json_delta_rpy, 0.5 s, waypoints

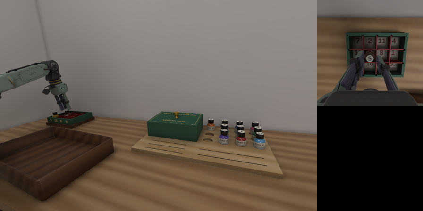R 819 401 102, 21 0 -98, -1 -100 0, 32. Base. Camera 184 -497 293, 89 39 -23, 38 -92 -6

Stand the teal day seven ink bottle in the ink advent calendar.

{"arm": {"position": {"x": -0.1, "y": -98.6, "z": 43.0}, "rotation": {"roll": 0.1, "pitch": -0.8, "yaw": 0.0}}, "base": {"forward": -0.1, "left": 0.0, "turn_left": 0.0}}
